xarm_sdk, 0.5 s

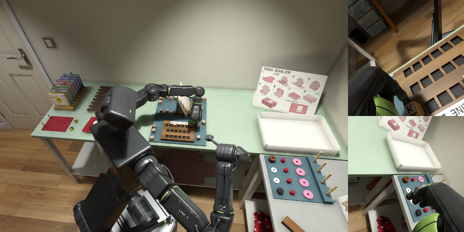R 360 -375 291, 0 0 -100, 100 0 0, 96, tips 15 -12 123, 21 106 124, 4 106 125, -13 107 122, -28 104 102. L 521 64 74, -1 12 -99, 71 70 8, 7, tips 15 -31 124, 16 -60 125, 6 -45 63, -10 -43 56, -22 -42 51. Base. Camera -138 -607 1107, 42 55 -72, 78 -62 -2
right.set_servo_cartesian([360.0, -375.0, 290.7, -179.9, -0.1, 90.0])
right.set_gripper_position(850)
right.move_thumb(14.9, -12.0, 123.1)
right.move_index(21.1, 105.6, 124.2)
right.move_middle(3.9, 106.3, 125.3)
right.move_ring(-12.6, 106.7, 121.6)
right.move_little(-28.2, 104.3, 102.2)
left.set_servo_cartesian([520.8, 63.6, 74.2, 175.3, -5.2, 135.2])
left.set_gripper_position(64)
left.move_thumb(15.1, -30.6, 124.2)
left.move_index(15.5, -60.2, 125.3)
left.move_middle(6.5, -45.3, 62.8)
left.move_ring(-10.4, -43.2, 55.6)
left.move_little(-22.1, -41.7, 51.0)
base.move(0.0, 0.0, 0.0)

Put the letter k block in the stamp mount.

right.set_servo_cartesian([360.2, -375.3, 290.6, -179.9, -0.1, 90.0])
left.set_servo_cartesian([522.0, 63.8, 66.4, 173.8, -4.7, 135.2])
left.set_gripper_position(0)
left.move_thumb(16.3, -44.7, 120.1)
left.move_index(17.5, -46.4, 120.4)
left.move_middle(6.5, -45.5, 63.0)
left.move_ring(-10.2, -42.8, 55.7)
left.move_little(-21.5, -41.2, 51.4)
base.move(0.1, 0.0, 0.0)
